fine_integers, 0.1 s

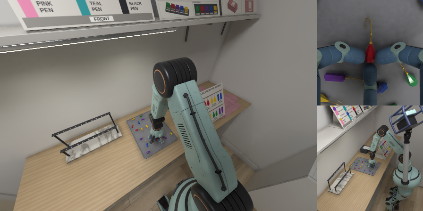R 382 -33 6, -1 0 -100, 99 10 -1, 14, tips 0 -15 132, 13 8 132, -12 7 131. Base. Camera 41 167 739, 61 -38 -70, -53 -85 0
38232,-3341,614,-21000,-23303,56,1365,0,-1535,13199,1295,801,13193,-1200,701,13124,0,0,0

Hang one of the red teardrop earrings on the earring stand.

38244,-3352,599,-21004,-23302,52,960,0,-1397,13166,1100,642,13096,-1163,696,13082,7,1,0
